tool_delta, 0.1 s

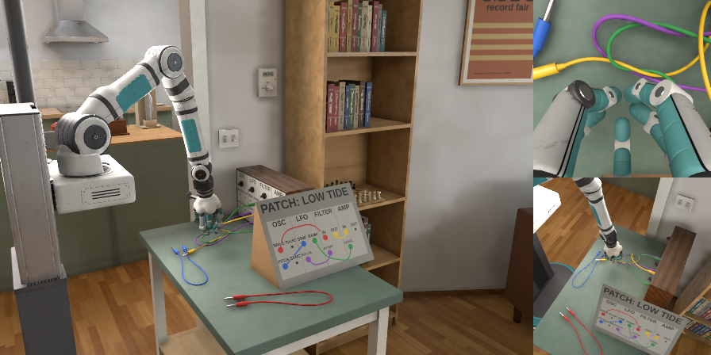R -221 651 1617, 7 98 20, 100 -6 -7, 22, tips 0 -14 146, 16 -5 146, 9 13 147, -15 22 147, -25 -8 146. Base. Camera 735, 0 27 96, 100 1 0

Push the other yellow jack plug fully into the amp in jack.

R502495499510502485499t500500500i499500501m500500500r500500500l500500500 B500500500
